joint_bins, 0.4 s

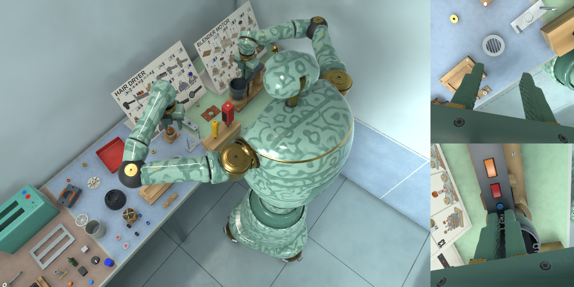R joints 101 42 -95 107 -122 104 -68, 478 -179 955, 0 0 -100, -98 -18 0, 8. L joints 109 64 -85 123 144 -123 62, 401 280 1047, 0 0 -100, -66 -75 0, 46. Torso joints 296. Base. Camera -239 529 2029, 41 -29 -86, -63 -78 -4

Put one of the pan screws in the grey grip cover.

127 127 128 127 127 127 128 16 128 128 128 128 128 128 128 107 128 128 128 128
